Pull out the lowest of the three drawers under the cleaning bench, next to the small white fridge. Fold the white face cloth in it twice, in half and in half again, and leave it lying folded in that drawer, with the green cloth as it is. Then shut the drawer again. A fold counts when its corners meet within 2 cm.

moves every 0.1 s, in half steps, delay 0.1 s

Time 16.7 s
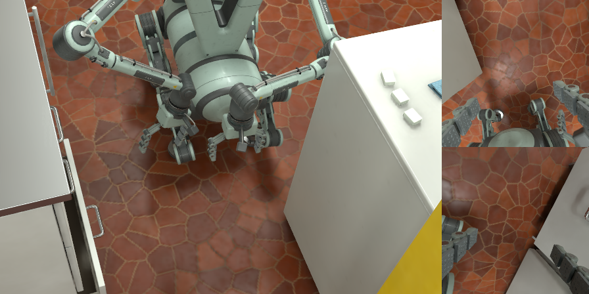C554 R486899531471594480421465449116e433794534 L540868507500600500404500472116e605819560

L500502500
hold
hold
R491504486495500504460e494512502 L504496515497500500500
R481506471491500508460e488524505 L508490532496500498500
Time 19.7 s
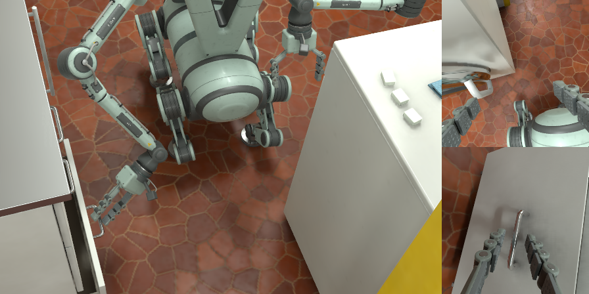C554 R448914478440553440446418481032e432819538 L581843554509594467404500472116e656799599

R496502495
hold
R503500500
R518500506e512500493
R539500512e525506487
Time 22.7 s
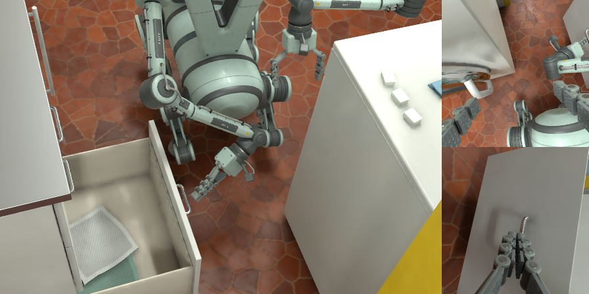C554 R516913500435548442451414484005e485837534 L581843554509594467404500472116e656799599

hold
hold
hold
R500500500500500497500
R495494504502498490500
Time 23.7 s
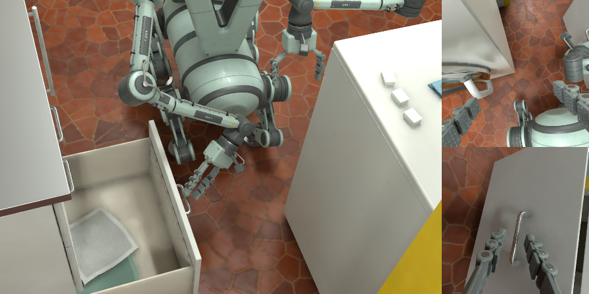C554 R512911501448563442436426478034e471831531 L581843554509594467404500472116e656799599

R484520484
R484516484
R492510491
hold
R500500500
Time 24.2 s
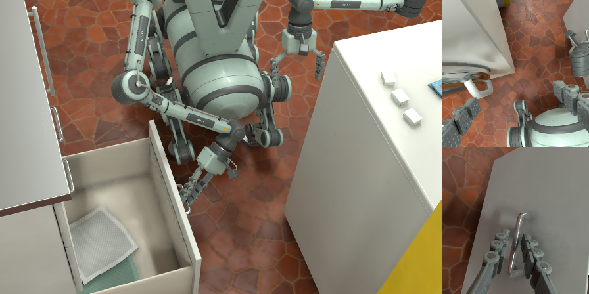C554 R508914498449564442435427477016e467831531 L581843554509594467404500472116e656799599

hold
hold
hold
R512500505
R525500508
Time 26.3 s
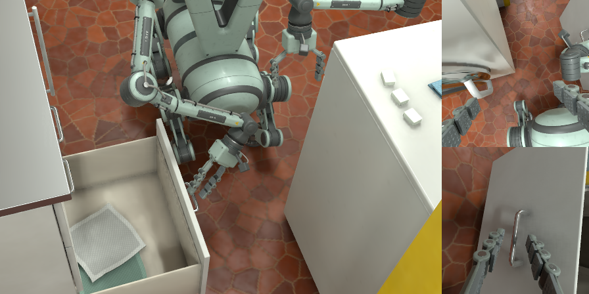C554 R517909503448567446429431483039e472832531 L581843554509594467404500472116e656799599

R497452500501530479500
R493452495501530479500e474476493
R493454495498530478500e477460488
R493454495498530478500e482446484
R493454495499530480500e480442485
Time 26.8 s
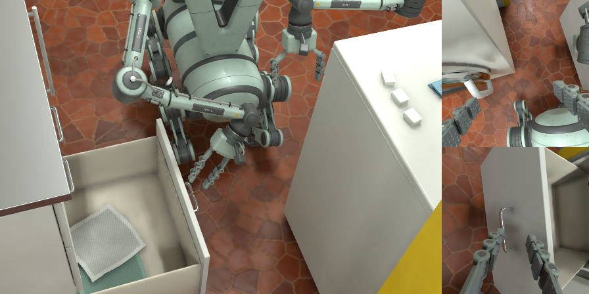C554 R517896504450577460415448505039e466825529 L581843554509594467404500472116e656799599

R493452495501530479500e478446489
R489456493501530479500e466464497
R477462488499530480500
R463468481499530480500
R444478473499530477500
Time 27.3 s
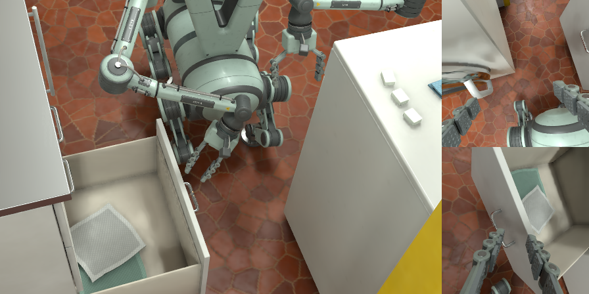C554 R514883502457586473411466531039e457814527 L581843554509594467404500472116e656799599

R430486469499530477500
R424490467499528480500
R425492466499524483500e427486531
R441496473500518487500e448488525
R462496482499512493500e467492517 L500500500
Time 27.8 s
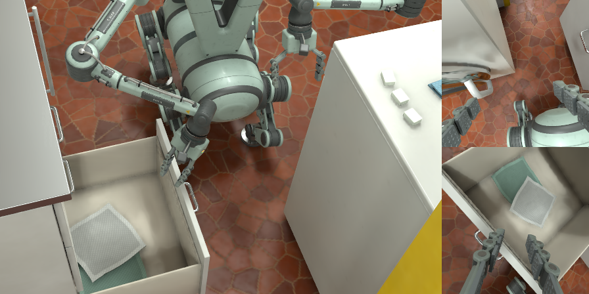C554 R495879493469594483418483555039e435811535 L581843554509594467404500472116e656799599

R481500492499508496500
hold
R500500500
hold
hold
R502500499500498500500
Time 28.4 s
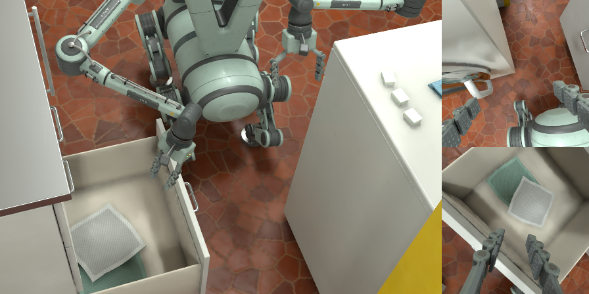C554 R490879491473595484421487560039e430810537 L581843554509594467404500472116e656799599

R506502495
R511504488499496496500e506518501
R516506484498496494500e505530503
R519510479496496493500e507538505
R520512473495494491500e508542506
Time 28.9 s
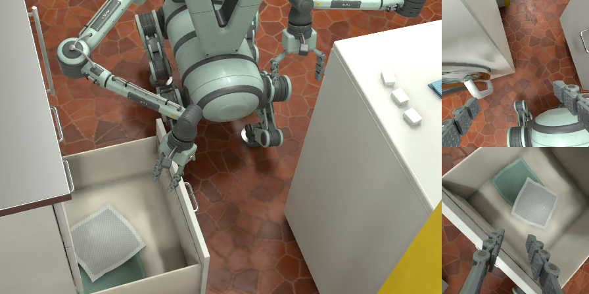C554 R492879489475595483419490558039e431813537 L581843554509594467404500472116e656799599

R517514470495494491500e508548509
R513518469494496489500e509556514
R507524468494496489500e507562521
R493528467495498491500e506564526
R479536468495502491500e506568532
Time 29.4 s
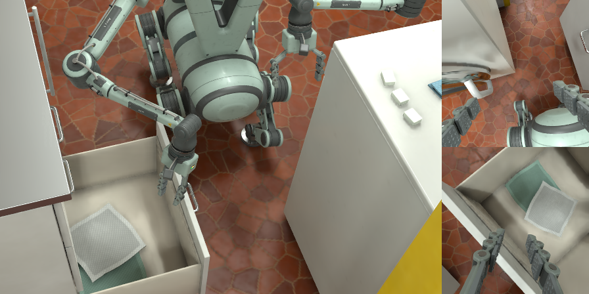C554 R496884481485596478416500555039e434828540 L581843554509594467404500472116e656799599

R466544474496506493500e503570539
R449552480499508496500e502568543
R434558487500510497500e501566548
R419564497503512500500e498564554
R407570507504512502500e497558557
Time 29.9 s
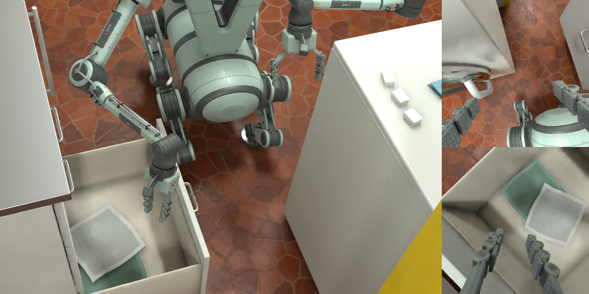C554 R485897474490597478420505559039e435846551 L581843554509594467404500472116e656799599

R400574518505514506500e497554559
R398572530506514508500e496546558
R401568538508512506500e495540556
R405560539508512506500e495532551
R418552542509512508500e497526544
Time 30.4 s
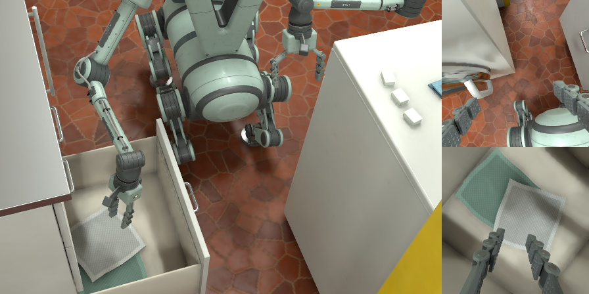C554 R457916480484598486428498569039e434860567 L581843554509594467404500472116e656799599

R429542540508510509500e498520535
R446532532505506506500e499514527
R467520522504504505500e498508517
R485510510e501504507
R497502503
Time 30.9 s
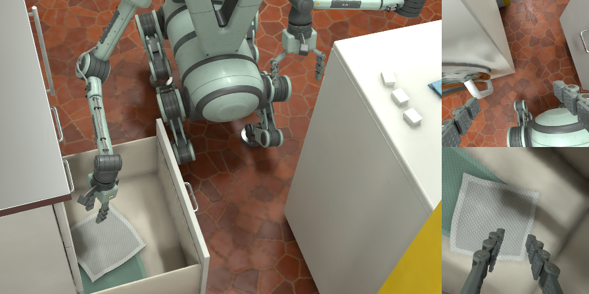C554 R440927490478597493434490574039e433865576 L581843554509594467404500472116e656799599

hold
hold
hold
R488514505497500497500
R476530512495500494500
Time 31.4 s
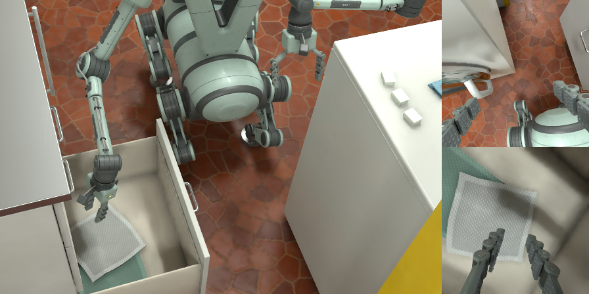C554 R440927490477597493434490574039e433865577 L581843554509594467404500472116e656799599

R463550521491500492500
R455562524490500490500
R457562520491500492500
R469552513492500494500
R482540507495500497500
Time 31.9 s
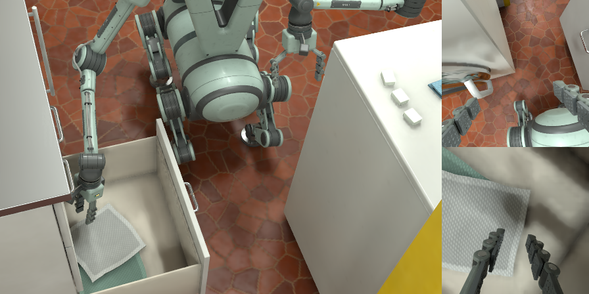C554 R430941495485598486433500575039e429867586 L581843554509594467404500472116e656799599

R488532502
R493526498499500498500
R496524498
R499514498
hold
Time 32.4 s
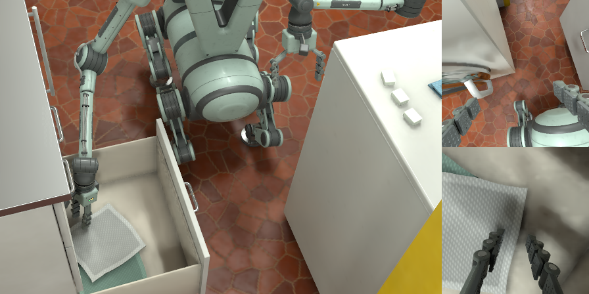C554 R426950495487598484434504575039e430868587 L581843554509594467404500472116e656799599

hold
R500500500500500500487
hold
hold
hold
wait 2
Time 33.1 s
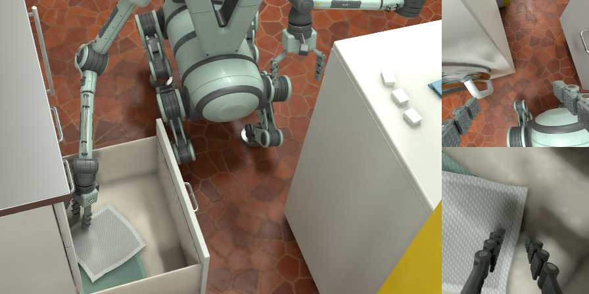C554 R426951495487598484433504575033e430868587 L581843554509594467404500472116e656799599

R500500500500500500487
R502500496
R506500492500500500479
R510500490
R508498491
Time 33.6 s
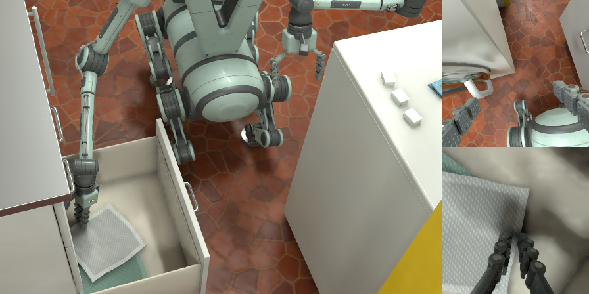C554 R427951494487598484433504575008e431868586 L581843554509594467404500472116e656799599

R508498491
R508500491
R506500495
R503498497
R505488493
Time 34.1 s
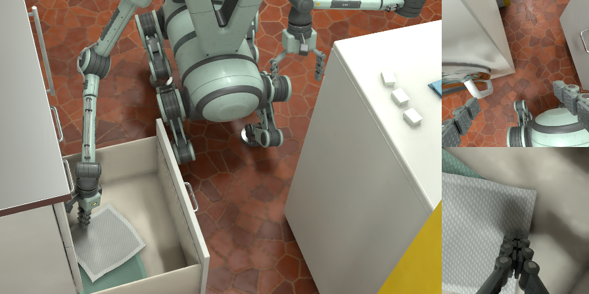C554 R429950492487598484434504575000e432868584 L581843554509594467404500472116e656799599

R511476488
R516462482
R521452475
R521448472
R520450473
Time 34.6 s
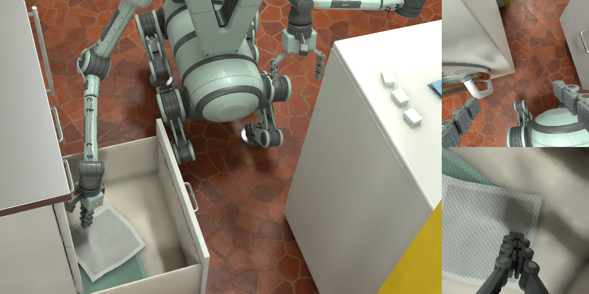C554 R433942488487598483433504575000e433867581 L581843554509594467404500472116e656799599

R516460479
R511472485
R506486492
hold
hold
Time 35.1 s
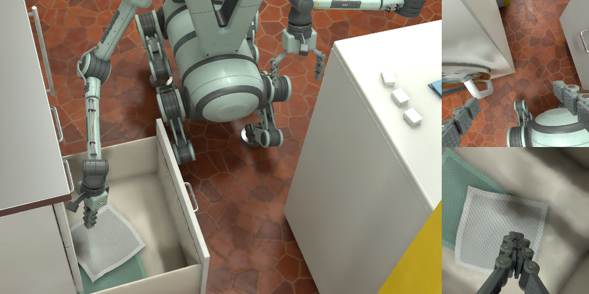C554 R436933483487598484433504575000e434866577 L581843554509594467404500472116e656799599

R492512512500500500540
R483524527
R473536540
R467544548
R469546544
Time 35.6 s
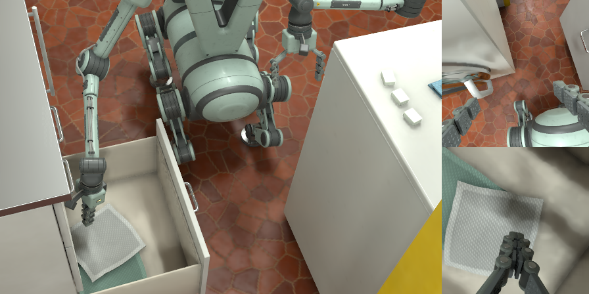C554 R433937488487598484433503575000e431867582 L581843554509594467404500472116e656799599

R476542530e488500523
R484536516
R491530508
R496526501
R497522497
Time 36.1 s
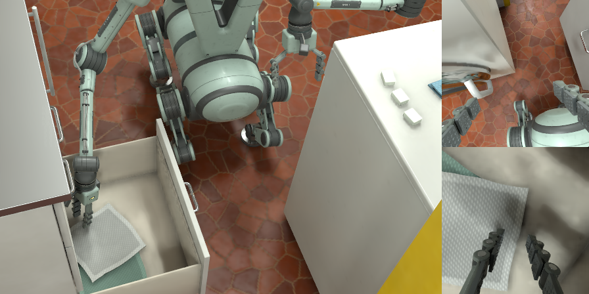C554 R427948495487598484433504575040e429868588 L581843554509594467404500472116e656799599

R499512498
hold
R498502501500500500486
hold
R500502500
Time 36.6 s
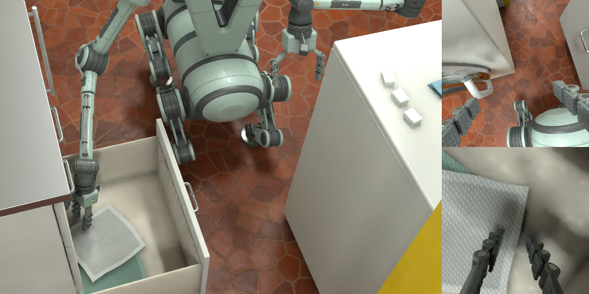C554 R427951495487598484433504575040e430868587 L581843554509594467404500472116e656799599

hold
hold
hold
R501502502501500502490
R503502497501500502490
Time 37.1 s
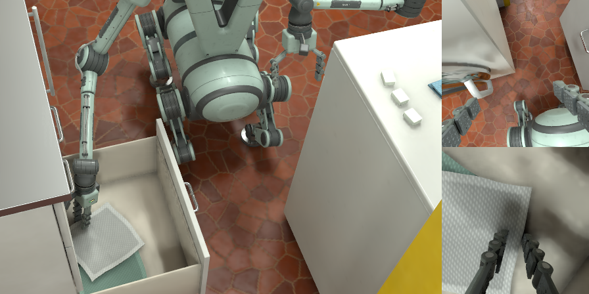C554 R427951495487598483433504575026e430868587 L581843554509594467404500472116e656799599

R505502493500500500490
R508502491500500500492
R510502490500500500494
R508500491
R509500492
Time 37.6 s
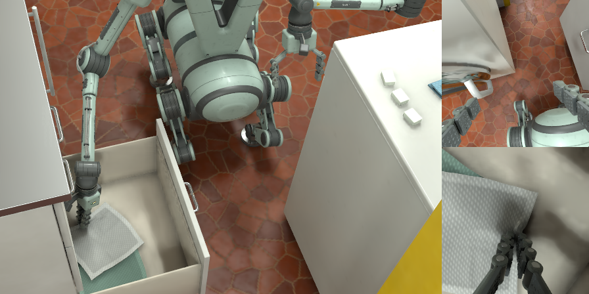C554 R428951493487598483434504575004e432868585 L581843554509594467404500472116e656799599

R506500495
hold
R500500500500500500490
hold
R499498498
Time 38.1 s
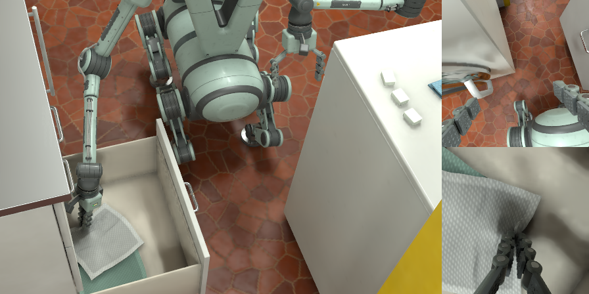C554 R430951492487598483433504575003e433868584 L581843554509594467404500472116e656799599

R505488493
R510476487
R515462480
R519452476
R522448474
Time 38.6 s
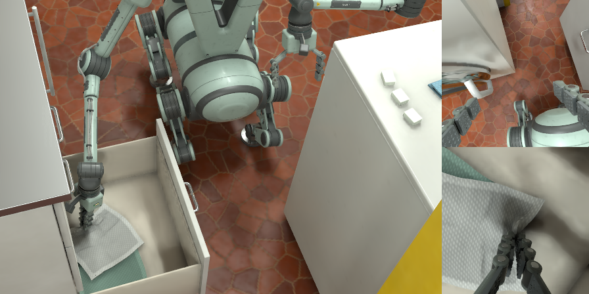C554 R432946489487598483433504574003e433868582 L581843554509594467404500472116e656799599

R521450475
R516460479
R511472485
R506486492
R502496499501502502500
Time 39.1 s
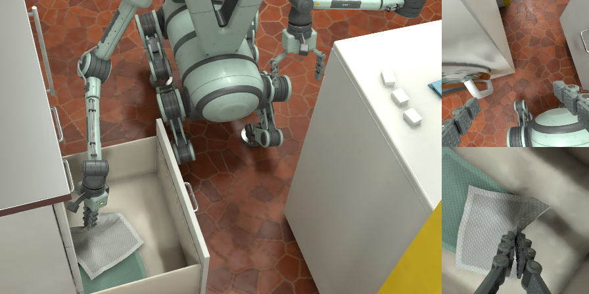C554 R436934483487598483433504575003e434866578 L581843554509594467404500472116e656799599

hold
hold
hold
hold
hold
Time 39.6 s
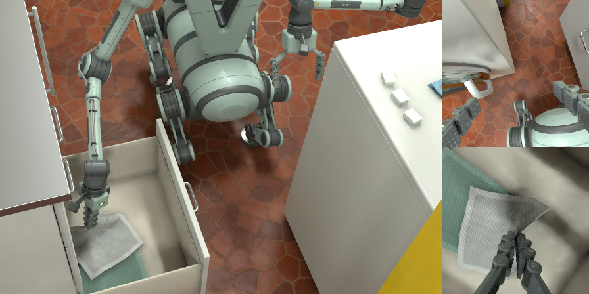C554 R437934483486598484434503575003e434866577 L581843554509594467404500472116e656799599

hold
hold
hold
hold
hold
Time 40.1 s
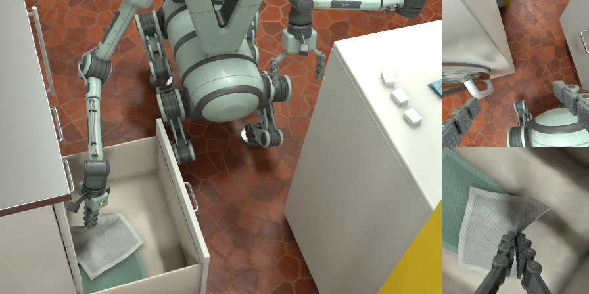C554 R437934483486598484434503575003e434866577 L581843554509594467404500472116e656799599

hold
R510496487
R522494474
R533498462501500502500
R541506456503500503500
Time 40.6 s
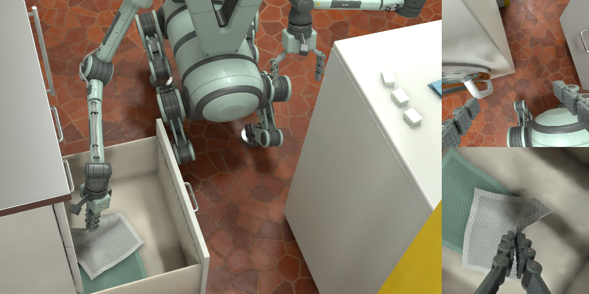C554 R439933480486598484434503575003e436866574 L581843554509594467404500472116e656799599

R543522454
R535536458501500502500
R532548463
R530548467
R522542474
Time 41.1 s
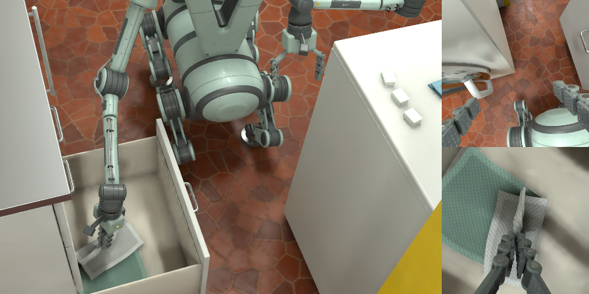C554 R449941469485598486434500575003e450863560 L581843554509594467404500472116e656799599

R514528483
R506514492
hold
R500502500501500502500
hold
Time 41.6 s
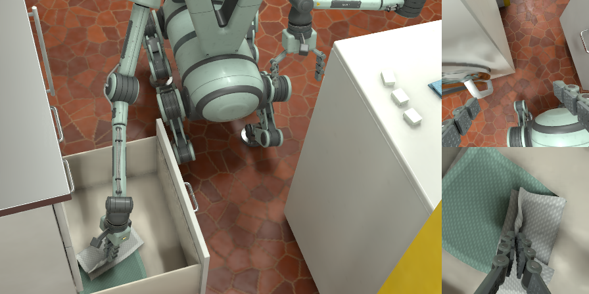C554 R453947464485598486434501575003e457860554 L581843554509594467404500472116e656799599

hold
hold
R500500500500500500536
hold
hold
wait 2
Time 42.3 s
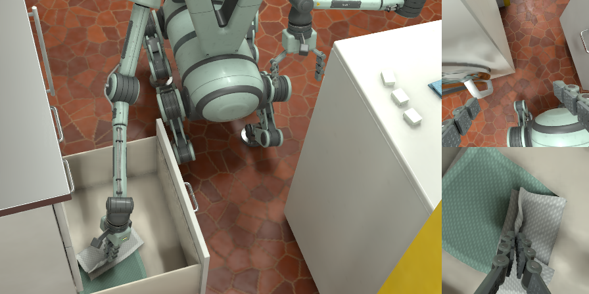C554 R453947464484598486434500575005e457860553 L581843554509594467404500472116e656799599

hold
hold
hold
hold
hold
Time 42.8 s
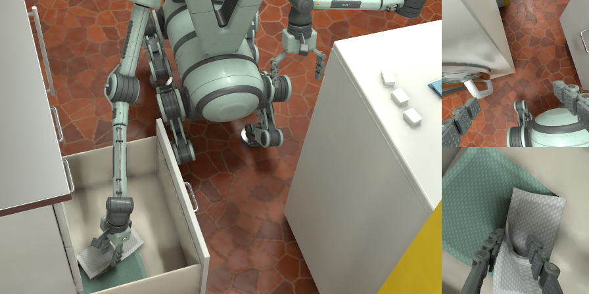C554 R453947464484598486434500575039e457860553 L581843554509594467404500472116e656799599

R500498500
R503488500496500495500
R505474503491500492500
R509460508487506487500
R514454514486512486500
